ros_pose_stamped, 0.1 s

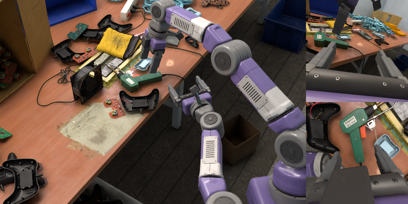R 401 -668 97, 24 4 -97, 23 -97 2, 80. L 295 -520 105, 18 -98 -8, -98 -19 9, 94. Camera 561 485 1043, -11 -70 -70, -99 15 0
right_pose: {position: {x: 0.4011, y: -0.6684, z: 0.0974}, orientation: {x: -0.986, y: -0.117, z: -0.121, w: 0.004}}
right_gripper: {position: 0.0799}
left_pose: {position: {x: 0.2949, y: -0.5198, z: 0.1052}, orientation: {x: 0.584, y: -0.443, z: 0.504, w: 0.457}}
left_gripper: {position: 0.0940}

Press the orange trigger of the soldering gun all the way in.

right_pose: {position: {x: 0.3990, y: -0.6693, z: 0.1168}, orientation: {x: -0.986, y: -0.117, z: -0.120, w: 0.005}}
right_gripper: {position: 0.0830}
left_pose: {position: {x: 0.2949, y: -0.5198, z: 0.1051}, orientation: {x: 0.585, y: -0.443, z: 0.504, w: 0.456}}
